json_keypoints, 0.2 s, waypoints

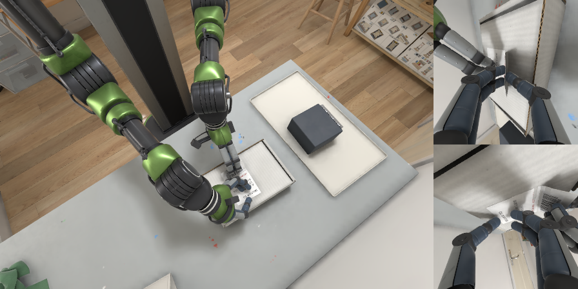R 609 -40 875, 8 65 -76, -93 32 17, 17, tips 0 -18 145, 12 16 145, -12 16 147. L 527 -23 879, 74 -15 -66, -64 17 -75, 0, tips 0 7 145, 12 -7 147, -12 -6 146. Base. Camera 667 -136 1497, -34 18 -92, 58 81 -6
{"right": {"points": [599.5, -118.1, 965.3, 626.5, -46.0, 871.5, 592.2, -34.3, 877.8], "thumb": [0.0, -17.7, 145.2], "index": [11.5, 16.2, 145.3], "middle": [-11.5, 16.2, 146.6]}, "left": {"points": [438.3, -4.8, 957.8, 520.6, -20.9, 871.4, 533.3, -24.2, 886.4], "thumb": [0.0, 6.7, 145.2], "index": [11.5, -7.0, 146.7], "middle": [-11.5, -6.4, 146.3]}, "base": [0.0, 0.0, 0.000]}

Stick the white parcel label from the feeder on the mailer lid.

{"right": {"points": [598.4, -117.5, 959.0, 625.7, -45.7, 865.0, 591.0, -33.9, 871.3], "thumb": [0.0, -18.0, 145.3], "index": [11.5, 16.6, 146.7], "middle": [-11.5, 16.3, 146.6]}, "left": {"points": [441.6, -4.9, 960.1, 523.8, -20.8, 873.5, 536.7, -24.3, 888.8], "thumb": [0.0, 6.7, 144.2], "index": [11.5, -7.0, 145.7], "middle": [-11.5, -6.5, 145.3]}, "base": [0.1, -0.1, 0.000]}
